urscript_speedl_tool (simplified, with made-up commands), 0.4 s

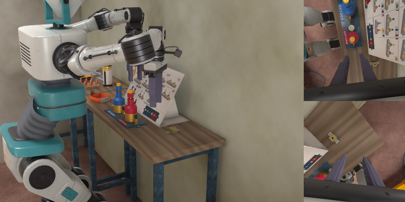R 13 465 1374, 0 100 0, -36 0 -93, 48. L -71 411 1529, 0 100 0, 88 0 48, 31. Base. Camera 629, 0 32 95, 100 0 0

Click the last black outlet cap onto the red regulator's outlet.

right: speedl(in_tool([0.000, 0.000, 0.000, 0.00, 0.00, 0.00]), a=5)
right: rq_move(160)
left: speedl(in_tool([0.000, 0.000, -0.101, 0.00, 0.00, 0.00]), a=5)
left: rq_move(193)
set_base([0.000, 0.000, 0.000])
